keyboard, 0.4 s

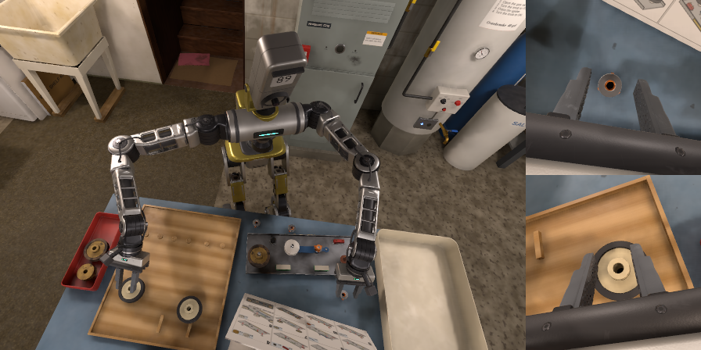R -386 934 181, -15 70 -69, -98 0 22, 38. L 336 966 172, -3 91 -42, -100 0 6, 48. Base. Camera 1014, 4 83 55, 100 -5 0

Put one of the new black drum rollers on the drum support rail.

R> f27 L> f23 x6
